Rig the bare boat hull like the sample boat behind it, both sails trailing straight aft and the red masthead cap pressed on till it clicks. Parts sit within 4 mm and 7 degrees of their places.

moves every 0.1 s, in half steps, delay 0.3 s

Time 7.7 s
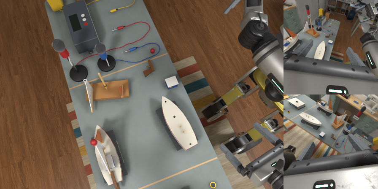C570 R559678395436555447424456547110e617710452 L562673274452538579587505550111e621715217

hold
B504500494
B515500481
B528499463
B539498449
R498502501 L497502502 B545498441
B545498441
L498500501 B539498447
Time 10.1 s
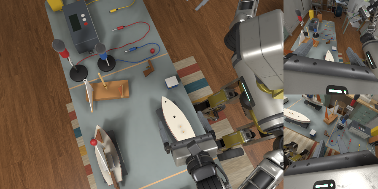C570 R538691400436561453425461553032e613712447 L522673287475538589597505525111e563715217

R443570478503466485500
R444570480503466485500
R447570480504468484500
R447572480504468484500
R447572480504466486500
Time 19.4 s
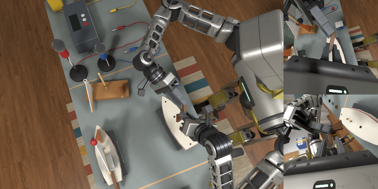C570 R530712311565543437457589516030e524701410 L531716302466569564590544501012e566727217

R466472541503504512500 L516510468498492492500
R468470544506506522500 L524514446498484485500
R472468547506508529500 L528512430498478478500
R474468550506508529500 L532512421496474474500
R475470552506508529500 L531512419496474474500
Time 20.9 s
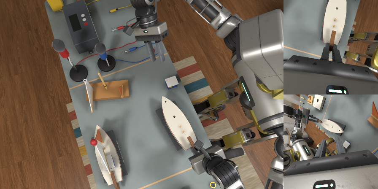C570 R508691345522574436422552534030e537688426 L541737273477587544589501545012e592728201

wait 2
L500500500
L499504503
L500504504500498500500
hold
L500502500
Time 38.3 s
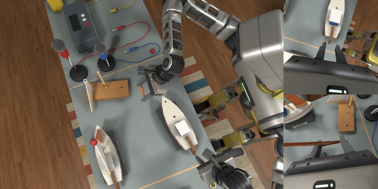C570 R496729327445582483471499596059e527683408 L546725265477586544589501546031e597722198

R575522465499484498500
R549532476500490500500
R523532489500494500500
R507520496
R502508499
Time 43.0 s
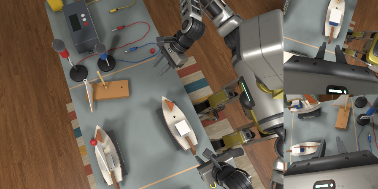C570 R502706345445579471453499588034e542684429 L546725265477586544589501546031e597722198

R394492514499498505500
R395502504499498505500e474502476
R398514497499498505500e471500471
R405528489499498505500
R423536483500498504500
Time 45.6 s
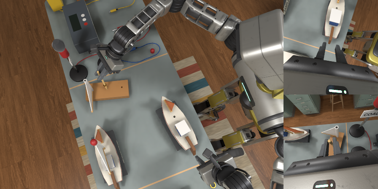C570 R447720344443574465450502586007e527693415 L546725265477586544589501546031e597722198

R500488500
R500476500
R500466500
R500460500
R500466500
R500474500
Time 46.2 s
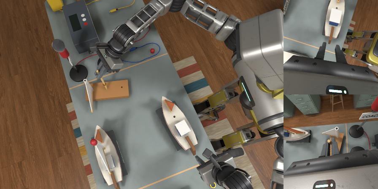C570 R447715343443574465449502586007e527691414 L546725265477586544589501546031e597722198

R500486500
R500494500
hold
hold
hold
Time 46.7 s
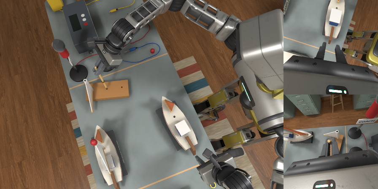C570 R447709344443574465449502586007e527689413 L546725265477586544589501546031e597722198

R507484484500496500500
R518468464500492500500
R532464440500484500500e495474475
R545468422500476500500
R553472417500470500500
R562476420500468500500
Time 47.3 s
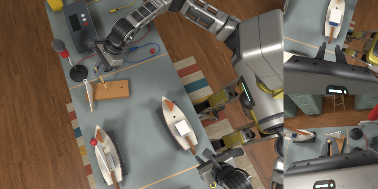C570 R450705338444574462446502584007e526686409 L546725265477586544589501546031e597722198

R568480423500470500500
R573480427500470500500
R579482433500470500500
R584484439500470500500
R590486447500470500500
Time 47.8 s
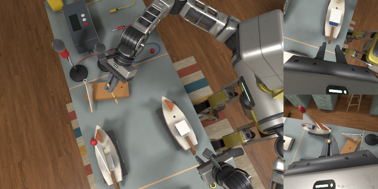C570 R467698317456574449425502566007e524683403 L546725265477586544589501546031e597722198

R594490454500470500500
R598492465500470500500
R601494475500468500500e505494509
R603500490500468500500e507496517
R602506500500470500500
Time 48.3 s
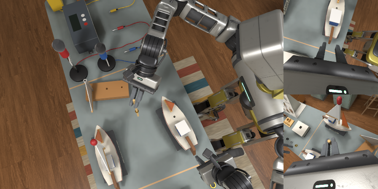C570 R494694301474574438408501540007e524681400 L546725265477586544589501546031e597722198

R597514510500472500500
R585522517500474500500
R557528518501484497500
R528528512501492497500
R509520504
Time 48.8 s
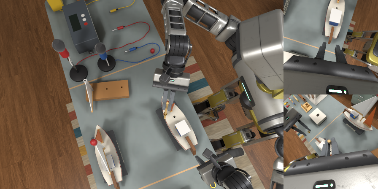C570 R519696302489574433401500515007e526682406 L546725265477586545589501546031e597722198

R503508501500500500500
hold
hold
hold
R500502500
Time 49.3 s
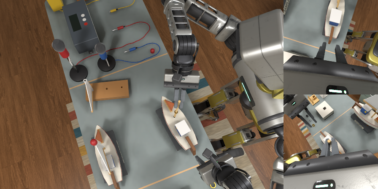C570 R525701304494574433400501510007e526685409 L546725265477586544589501546031e597722198

R500506500
R498508501
hold
R500502500
R502504499
R500508500
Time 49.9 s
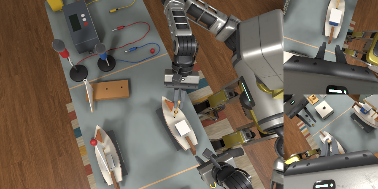C570 R524702304494574433401501510007e526685409 L546725265477586544589501546031e597722198

R500510500
R500510500
R500510500
R500512500
R500512500
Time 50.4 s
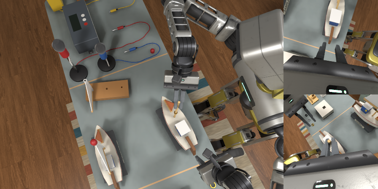C570 R525704304494574433401501510007e526686409 L546725265477586544589501546031e597722198

R500510500
R500510500
R500512500
R500512500
R500508500
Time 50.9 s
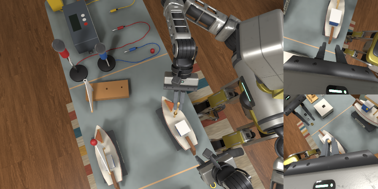C570 R525707304494574433401501510007e526687410 L546725265477586544589501546031e597722198

R500504500
hold
hold
R500500500501500502519
hold
R500500500500500500500
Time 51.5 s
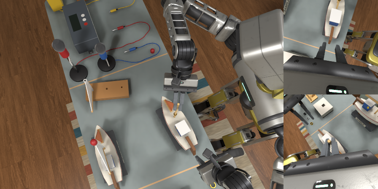C570 R525708304494574433401501510007e526688410 L546725265477586544589501546031e597722198

hold
R501498502
R500496504
R502488511
R501480518
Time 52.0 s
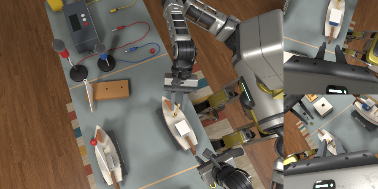C570 R525709304493574433401500510026e526688410 L546725265477586544589501546031e597722198

R502472527
R503464533e519488524
R488464542500502500509
R457472553500508500500
R428484559502514499500
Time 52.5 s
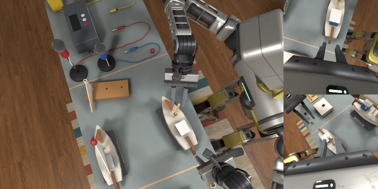C570 R525703309493574433401500510026e529687415 L546725265477586544589501546031e597722198

R412498559502516499500
R403508555502518499500
R400514554503520501500
R400516552503522501500
R401518549502522499500
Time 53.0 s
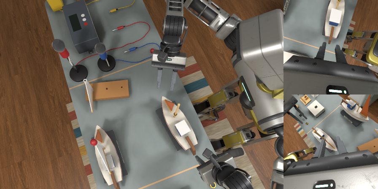C570 R509699323487574434402501520035e533690422 L546725265477586544589501546031e597722198

R400520547500520500500e500502500
R399524546501520502500e494504494
R399522546503522501500e487506487
R400526543503522501500e485504483
R399528541503520501500
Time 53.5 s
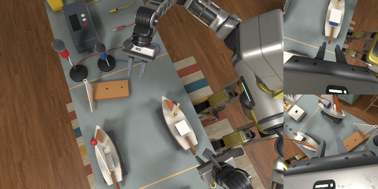C570 R481703337475575439408501539035e533693423 L546725265477586544589501546031e597722198

R398532539503520501500
R401536533501520502500
R405538524501520502500
R421538512500516500500
R446534499500510500500
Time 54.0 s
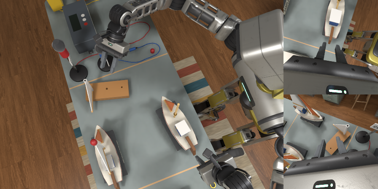C570 R453711348464577447417500556035e527695415 L546725265477586544589501546031e597722198

R471524494
R490510494
R498502497
R499500498
hold
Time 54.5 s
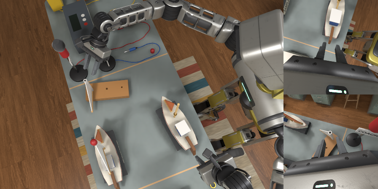C570 R437720350459577451423500564035e522697407 L546725265477586544589501546031e597722198

hold
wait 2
R494514490
R486530480
R481538476
R482534478
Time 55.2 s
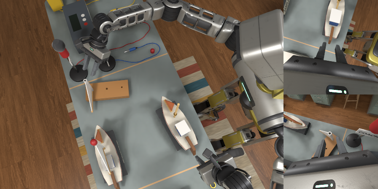C570 R437721349459577451423500564035e522697406 L546725265477586544589501546031e597722198

R484526481
R490518487
R496510493
hold
hold
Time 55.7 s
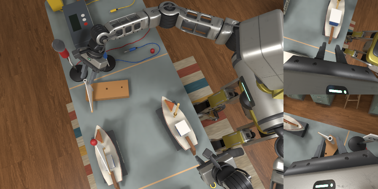C570 R433729343459577451423500563035e519701400 L546725265477586544589501546031e597722198

R500498500500500500465
hold
hold
R500500500
R500498500
R500482500
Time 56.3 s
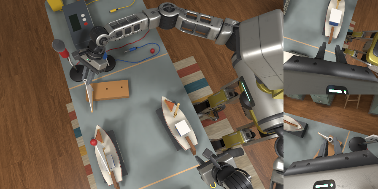C570 R433730343459577451423500564014e519701400 L546725265477586544589501546031e597722198

R500464500
R500450500
R500444500
R500450500
R500462500
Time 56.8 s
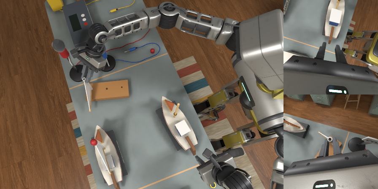C570 R432723343459577450423500563014e519698399 L546725265477586544589501546031e597722198

R500478500
R500492500
hold
hold
R500500500
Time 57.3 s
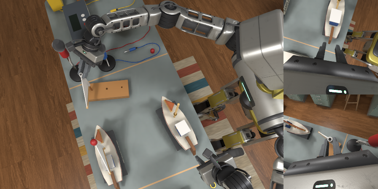C570 R433714343459577451423500564014e519693396 L546725265477586544589501546031e597722198

hold
R502496499
R514480489
R530464476500498500500
R549454462500492500500
R566452450500488500500
R574450445500488500500
R579454444500486500500
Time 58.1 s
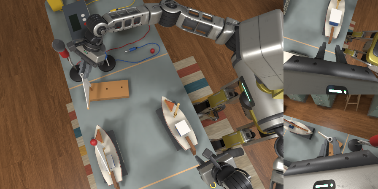C570 R437709339460577450422500562014e520690398 L546725265477586544589501546031e597722198

R581456448500486500500
R582456447499486498500
R583456448499488498500e511472503
R584458450500488500500
R587458455500486500500
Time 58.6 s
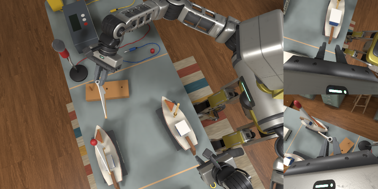C570 R458696325466577446415499553014e523685401 L546725265477586544589501546031e597722198

R588458457499486498500
R588456460499486498500
R590456463500486500500
R591458469500488500500
R593458473500488500500
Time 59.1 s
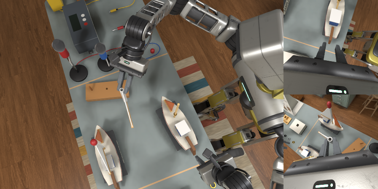C570 R482684313473577442409500542014e525678400 L546725265477586544589501546031e597722198

R593458477499486498500
R595460484499486498500e517468497
R595468492500488500500
R589478501500488500500
R561500506
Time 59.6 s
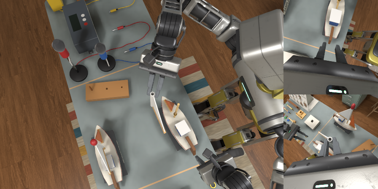C570 R508673306480576439405500530014e529670399 L546725265477586544589501546031e597722198

R533518508
R513516506
hold
hold
R499500498
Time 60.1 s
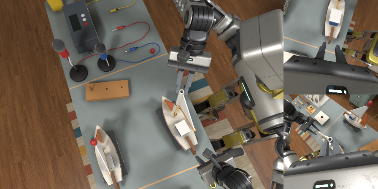C570 R525671307484576438403500524014e531668402 L546725265477586544589501546031e597722198

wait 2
R500500500
R500504500
R500508500
R500510500
R500510500
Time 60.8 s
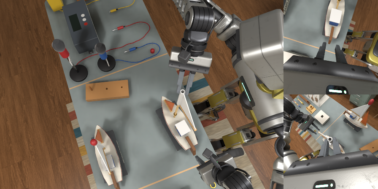C570 R525672306484576438403500524014e531668402 L546725265477586544589501546031e597722198

R500508500
R498508501
R498508501
R500508500
R502508499
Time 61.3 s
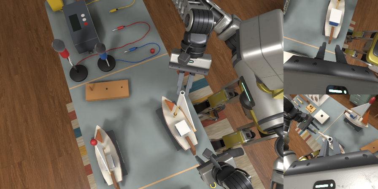C570 R525674306484576437403500524014e530670402 L546725265477586544589501546031e597722198

R500508500
R500504500
hold
hold
hold
